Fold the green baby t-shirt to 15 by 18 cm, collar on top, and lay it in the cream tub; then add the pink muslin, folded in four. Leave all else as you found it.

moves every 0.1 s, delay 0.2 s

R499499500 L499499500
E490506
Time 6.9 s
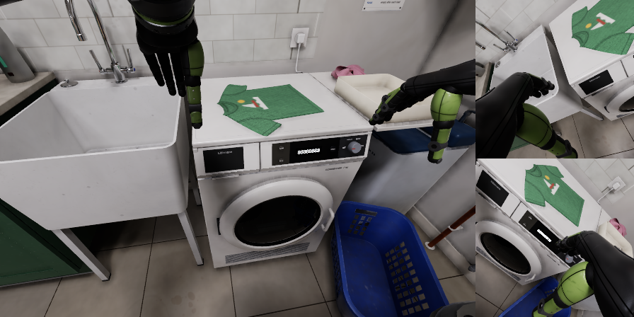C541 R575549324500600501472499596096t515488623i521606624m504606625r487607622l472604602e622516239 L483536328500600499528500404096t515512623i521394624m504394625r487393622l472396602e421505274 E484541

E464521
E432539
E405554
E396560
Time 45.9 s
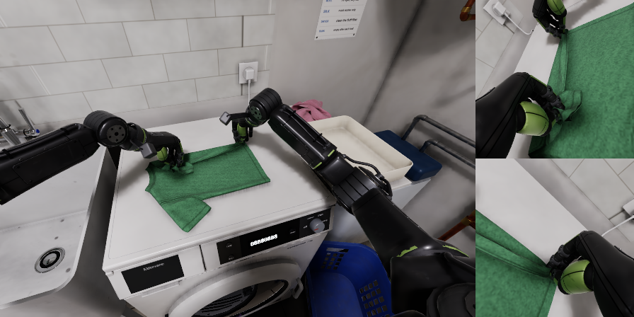C542 R505607392498600505459494591000t513549620i521556625m503558626r487550622l472552609e569586319 L454607361504600506441507419000t513450620i524444625m504443626r487450622l472448609e397556275 E482542

Rt502484504i498505500m500503500r500510500l500510500 L498499498t505518505i502496500m501497499r500489500l500490500
R501498497t502480504i498507499m501505499r500509500l500506500 L498499497t505522505i500494500m501496498r500491500l500492500
Rt502485503i499506500l500506500 L498498497t504517503i500494500l500494500
R501498497t500492501i500505500m500505500r500505500l500506500 L498498497t500508501i500495500m500496500r500496500l500495500
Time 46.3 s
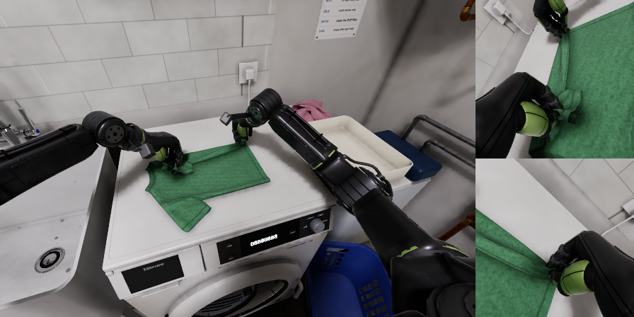C542 R505607392498600505459494591000t514542622i521557625m504558625r487558622l472559609e569587319 L453607361504600506441507419000t513457622i521442625m504441626r487442622l472441609e396556275 E482542

R501499496t500495500i501505501m500505501r500506500l500508500 L499498497t499504500i500495500m500495500r500495500l500494500
R501499496t500498499m500504500 L499498497r500495500l500495500
R501498496t500497500i500504500m500504500r500505500l500505500 L499498497t500503499i500496500m500495500r500495500l500495500
R501497496t500497500i500503500m500504500 L499498497t500503499i500497500r500496500l500496500
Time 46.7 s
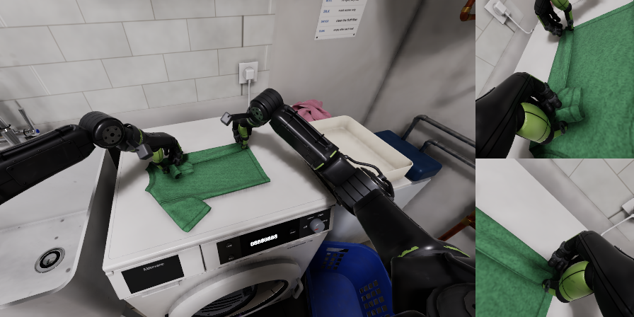C542 R506607391498600505459494591023t515527625i521565625m504565625r487565622l472567609e570587319 L453607360504600506441507419023t516473625i521435625m504435625r487435622l472433609e396556274 E482542

R501498496t500495500i500505500m500505500r500504500l500504500 L499498497t500505500i500495500m500495500r500495500l500495500
R502498496m500504500r500503500l500504500 L499498497
R502497495 L500498496
R502493494 L501494496
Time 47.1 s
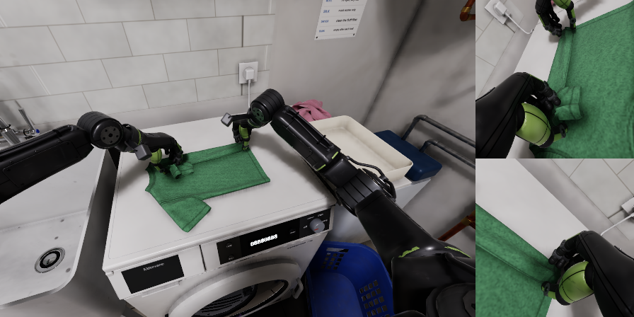C542 R506607390498600505459494591032t515524625i521570626m504570625r487571622l472572609e571587318 L452606359504600506441507420031t515476624i521430625m504430625r487429622l472427609e395556274 E482542

R502489494 L502489495
R503482493 L503482493
R504477491 L504477491
R504474491 L504474491
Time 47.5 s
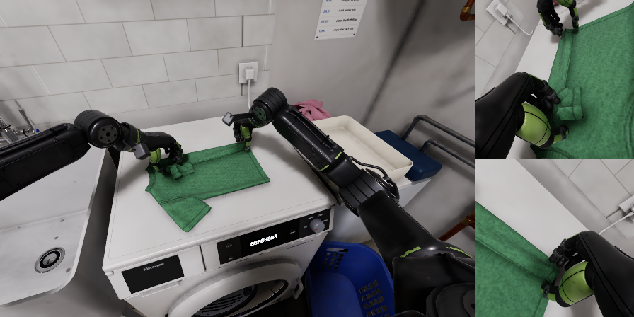C542 R507604388498600505459494591036t515521624i521572626m504573625r487573622l472575609e572587318 L453604358504600506441507419036t515479625i521428625m504427625r487427622l472425609e394555273 E482542

R503474492 L504474492e498485497
R503478493 L503478493
R502483494 L502483494
R501490497 L502491496
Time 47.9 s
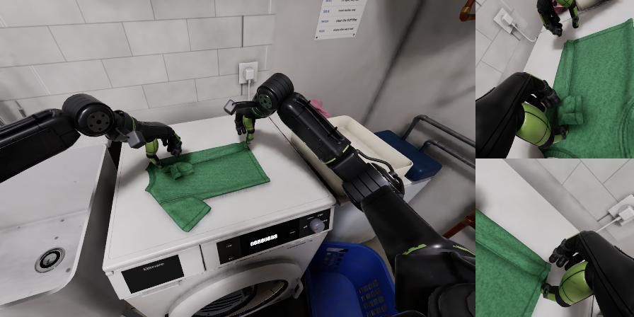C542 R509594385497600505459494591036t515521624i521572626m504573625r487573622l472575609e573583320 L454594355504600506441507419036t515479625i521427625m504427625r487427622l472425609e393549272 E482542

hold
R500499499
hold
hold
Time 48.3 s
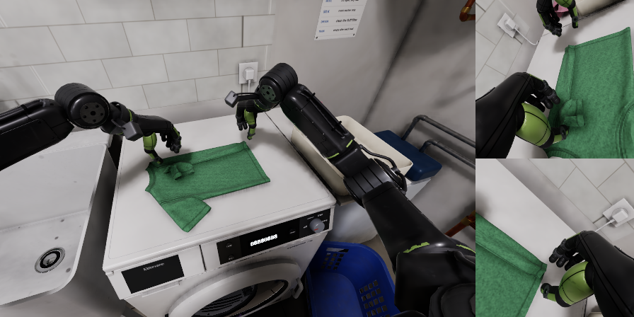C542 R509590383498600505459494591036t515521624i521572626m504573625r487573622l472575609e574581320 L455590353504600506441507419036t515479625i521427625m504427625r487427622l472425609e392547271 E482542

hold
R500500496m500499500l500499500 L500499500500496500500t500501500i500499500m500499500r500499500l500499500
R501501494t500501500i500499500r501499500 L499499501500491500500t500502500i500498500m500498500r500498500l500498500
R503501493500501500500 L499499502500488500500t500502500l500498500
R503501492i500498500r500499500l500499500 L499500502499487500500t500503500i500498500m500498500r500498500l500497500
R503501490i500499500m500499500 L500501502499486500500t500502500
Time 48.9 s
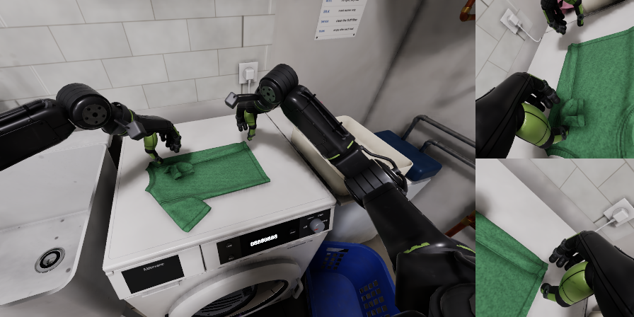C542 R510590382498600505459494591036t515521624i521572626m504572625r487573622l472575609e574582320 L455590354504600506447507416038t515479624i521427625m504426625r487426622l472424609e393546271 E482542

R503502490t500501500i500499500r500499500l500499500 L499501503499485500500t500502500i500498500m500498500r500498500l500498500
R504503489500501500500m500499500 L499501503499484500500
R504502488i500499500r500499500l500499500 L499502503499483500500t500502500i500498500m500498500r500498500l500498500
R504502487t500501500m500499500 L499502503499483500500e508493506
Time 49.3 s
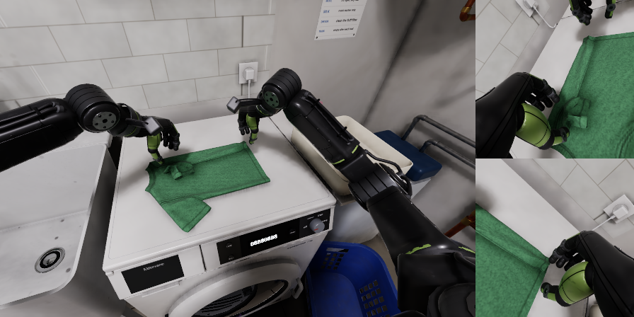C542 R511591379498600505460494592034t515522624i521571626m504571625r487572622l472574609e577583318 L454590356503600505466505406043t515482624i521424625m504424625r487424622l472421609e394544272 E482542

R504503487500501499500i500499500r500499500l500498500 L498502503500484500500t500502500i500498500m500498500r500498500l500498500
R504503487t500505499i500497499m500499499 L499502503500484500500t500502500
R504504486499501500500t499500500i500499500m500499500r500499500 L498504503499484500500t500502500i500498500m500498500r500498500l500498500
R504503486t500504499i500497499m500499500 L499504503499485501500
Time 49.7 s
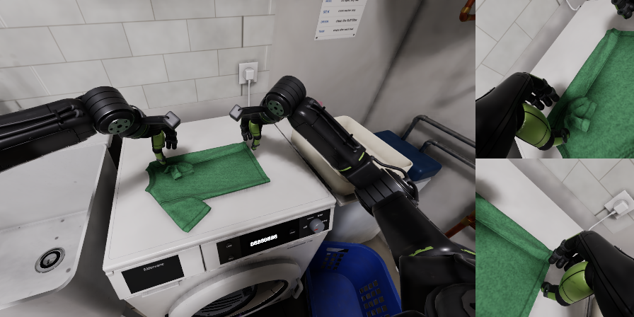C542 R513593374498600505462494592032t516523624i521570626m504570625r487570622l472573609e580585316 L454592358501600504491504401046t515484624i521422625m504422625r487422622l472419609e397542275 E482542

R504503486500501500500t500500501i500500501m500498500r500499500l501499500 L499504503499486501500t500502500i500498500m500498500r501498500l501498500
R504503486t500505500i500498500m500499500r500499500 L499504503499487500500
R505503486500501500500t500498500i500501500m500501500r500499500l500499500 L498504502499488500500t500502500i500498500m500498500r500498500l500498500
R504503486t500499500m500499500r500499500 L499504501499490500500l500499500
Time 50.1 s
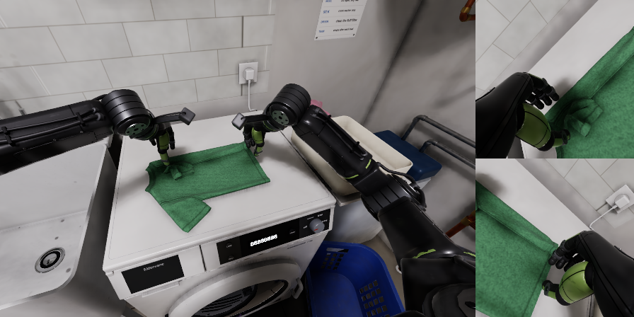C542 R515595368498600505463495593027t515526624i521567625m504569625r488569622l472571610e583587314 L453594359500600503514503401050t515486624i521420625m504420625r487420622l472417609e402541278 E482542

R504503486t500499500i499500500r500499500l500499500e509500495 L499504501500492500500t501502500i500498500m500498500r500498500l500498500
R504503486500501500500i500499500r500499500 L499505501500495500500l500499500
R503502487i500501500m500501500r500499500l500499500 L499505500500497500500
R503502488t500506499i500498500m500499500 L499507499t500501500
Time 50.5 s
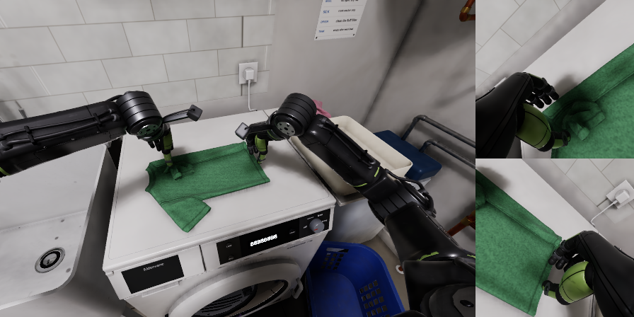C542 R517597362498600505464495593027t515526624i521568625m504568625r488568622l472570610e587588311 L453596361499600502530502404054t515488624i521418625m504418625r487418622l472415609e405542281 E482542

R503503489t500499500i500501500m500501500r500499500l500499500 L499509499
R503502489500501500500t500507498i500496499m500498499 L499512500e502503502
R503502490t500499500i500499500m500498500r500499500l500498500 L499514500
R502501492t500506499i500497499m500499500r500499500 L499514499
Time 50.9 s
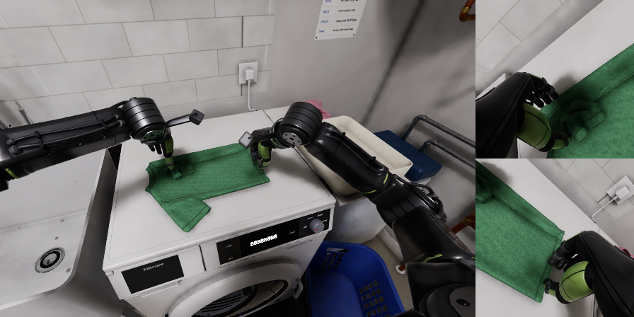C542 R518599357498600505465494593023t515529624i521566625m504567625r488567621l472569610e590589309 L453600361499600502532502405056t515489625i521418625m504417625r488417622l472415609e406544282 E482542

R502501493t500498502i500500501m500498501r500499500 L499514499
R501500494t500505499i500497500m500499500r500499500 L499511499
R501500494t500497500i500502500m500501500 L500509499
Rt500497500i500501500m500499500 L500504499
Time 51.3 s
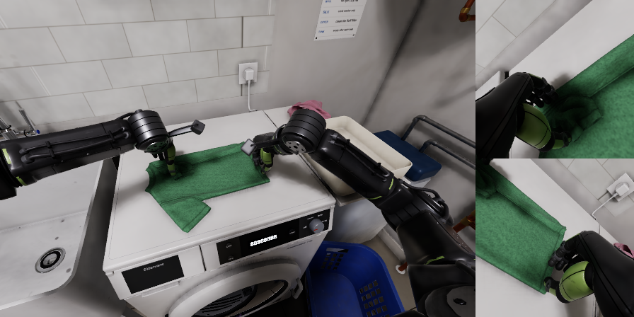C542 R520600354498600505465494594018t515532624i521564625m504566625r488566621l472568610e592590307 L452607361499600502532502405056t515489625i521418625m504417625r488417622l472415609e406547282 E482542

hold
hold
R499499499i500499500 L499500499
R499499499500501500500 L499502499
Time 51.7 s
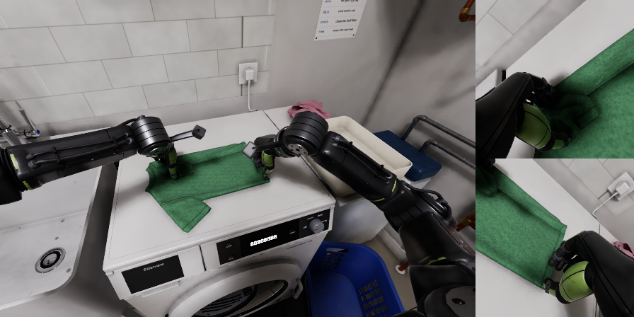C542 R520600353498600505465494594021t515529624i521565625m504564625r488565621l472567610e593590306 L452609361499600502532502405056t515489625i521418625m504417625r488417622l472415609e406548283 E482542

L499502499
L499501499
L500500498
L500500498
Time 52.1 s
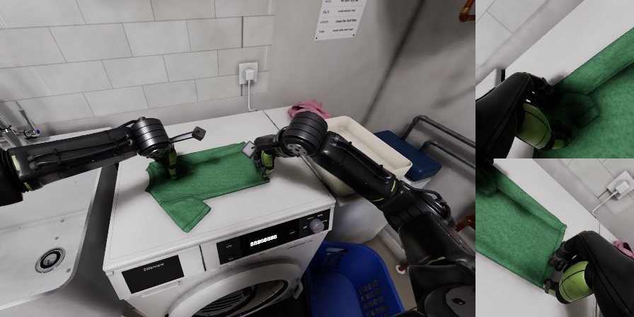C542 R520600353498600505466495594021t515529624i521564625m504564625r488565621l472567610e593590306 L452610361499600502532502405057t515489625i521418625m504417625r488417622l472415609e406549283 E482542

hold
L499499499
hold
L499499499
L499500499
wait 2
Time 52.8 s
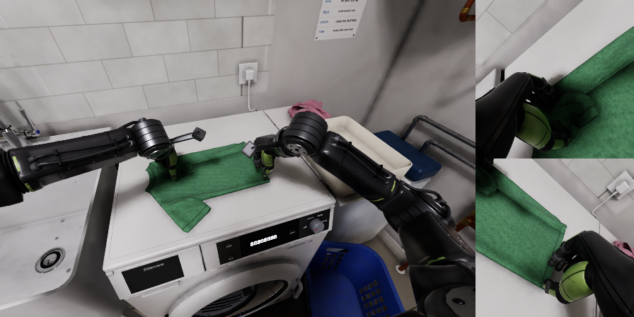C542 R520600353498600505466495594021t515529624i521564625m504564625r488565621l472567610e593590306 L452611361499600502532502405056t515489625i521418625m504417625r488417622l472415609e406549283 E482542

hold
L500500499
L500501499
hold
hold
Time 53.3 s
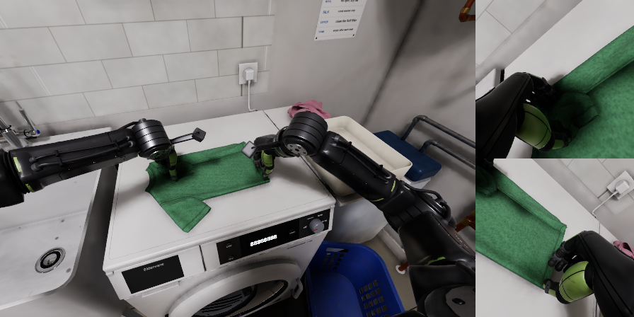C542 R520600353498600505466495594021t515529624i521564625m504564625r488565621l472567610e593590306 L452611361499600502532502405057t515489625i521418625m504417625r488417622l472415609e406549283 E482542

L499501498
hold
L499501499
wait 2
L500501498t500502500i500498500m500498500r500498500l500498500
L500501497t500505500i500496500m500495500r500496500l501498500
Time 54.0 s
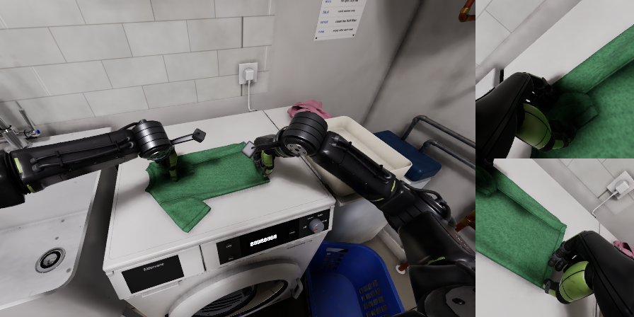C542 R520600353498600505466495594021t515529624i521564625m504564625r488565621l472567610e593590307 L452612361499600502532502405057t515489624i521417625m504417625r488417622l472415609e406550283 E482542

L500501496t500506500
L500501496t500508499i500495500m501494500r500496500l500496499
L500501496m501495500
L500501496t500509500i500494500m500494501r500496500l500498500
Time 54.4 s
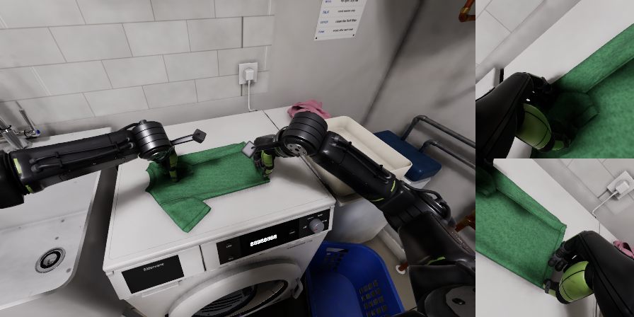C542 R520600353498600505466495594021t515529624i521564625m504564625r488565621l472567610e593590306 L453612361499600502532502405063t515492624i521414625m504413625r488413622l473412609e406550283 E482542

L500500497m500495501l500499500
L500500497t500508500i499494500m500494500r500496500l500497499
L501501497i499497500
L501501496t500506499i500498500m500494500r500496500l500496498
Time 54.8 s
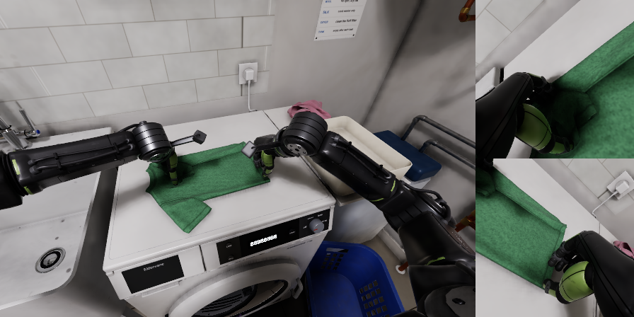C542 R520600353498600505466495594021t515529624i521564625m504564625r488565621l472567610e593590307 L453612360499600502532502405076t515499624i521408625m504408626r488409622l473409608e406550282 E482542

hold
L500500496t500506499i501498500m500494500r500497500l500496498
Li500498500l499496498
L500500497t501503500i500496500m500495499r500497500l499494498
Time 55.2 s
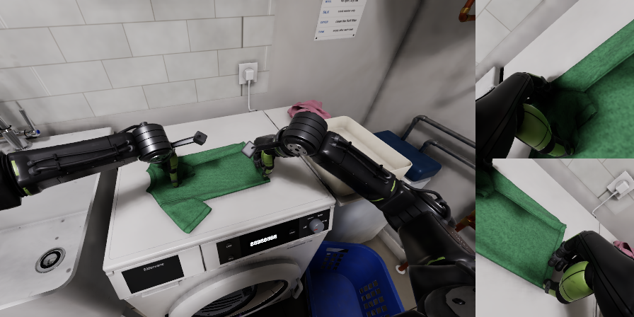C542 R520600353498600505466495594021t515529624i521564625m504564625r488565621l472567610e593590307 L453612359499600502532502405085t515504624i521405625m504403625r488405622l473407608e405550282 E482542

L500500497t500499501
L500499497t500499501i500496500m499496500r500496500l499495498
L500499496i500497500
hold
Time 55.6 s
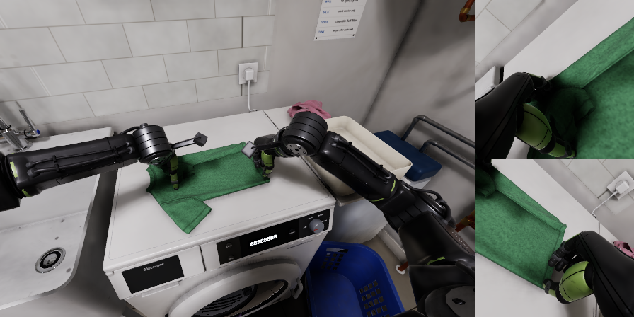C542 R520600353498600505466495594021t515529624i521564625m504564625r488565621l472567610e593590306 L453612358499600502532502405093t515507624i521400625m504398625r488402622l472402605e405550282 E482542

L500500498m500501500
Li500501500
Lt500497501i500502501r500503500l500502501
Lt500492501i500504501m500502500r500504500
L499498498t500489502i500506502m500503501
L499493498t501489501
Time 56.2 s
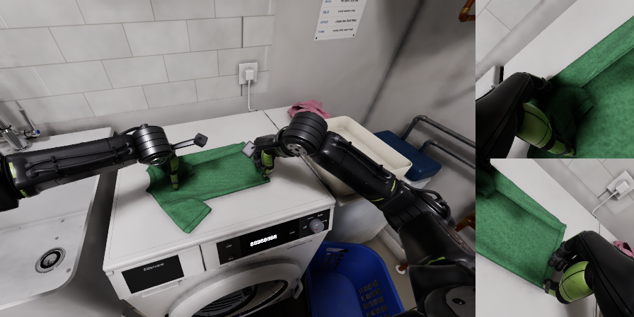C542 R520600353498600505466495594021t515529624i521564625m504564625r488565621l472567610e593590306 L454612357499600502532502405092t515505625i521399626m504397625r488401622l472401605e405550282 E482542

L500487499t500495500i500503500l500501500
L500481498t500500499e501489500
L501478496t500513498i500495498r500496500l500497498e499486498
L501480496e499488498
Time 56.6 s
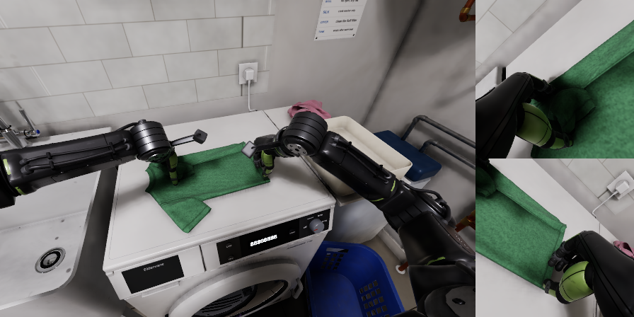C542 R520600353498600505466495594021t515529624i521564625m504564625r488565621l472567610e593590306 L454608357499600502532502405077t515494626i521405627m504400626r488403622l472404607e405548281 E482542

L501483496t500505499i500500499m500504499r500501500l500497499
L502486493t500492501i500503501m500501500
L504489489t500495500i500504500m500503500l500502501
L506491484t500497500i500504500m500505500r500504500
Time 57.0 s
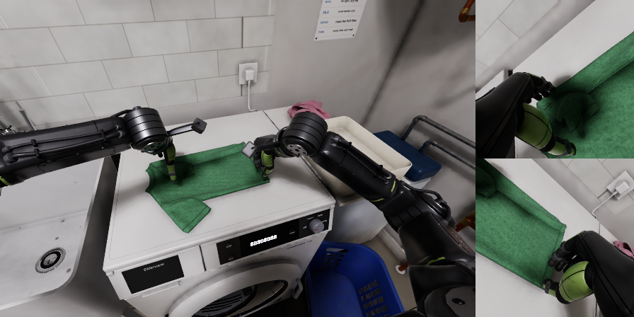C542 R520600353498600505466494594021t515529624i521564625m504564625r488565621l472567610e593590306 L454601356499600502532502405087t515504624i521402625m504402625r488401622l473404606e404543281 E482542

L508491480t500498499i500507499m500509499l500504502
L510492477501501500500t500497500i500503500m500505500r500504500l500504502
L511493474t500496500i500504500m500505500r500509500l500504502
L511494473500502500500t500495500i500505500m500505500r500504500l500505501e498494497
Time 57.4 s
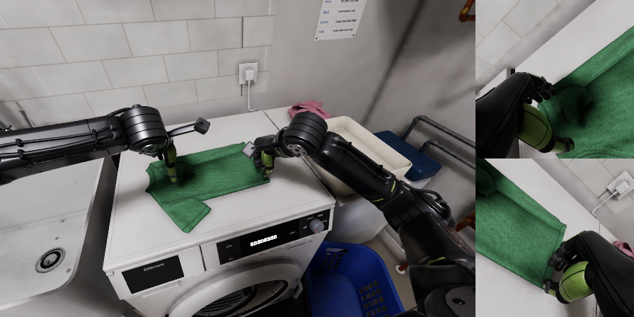C542 R520601353498600505466495594021t515529624i521564625m504564625r488565621l472567610e593590306 L458597349499600502532502405074t515498624i521409625m504409625r488406622l473407608e403541279 E482542

L511495474t500491500i500509500m500505500r500508500l500505501e499491497
L510496476500501501500t500496500i500504500m500505500r500504500l500505500e501493499
L510498477t500496500i500505500m500505500r500509500l500505500
L509499479501501500500t500497500i500505500m500505500r500505500
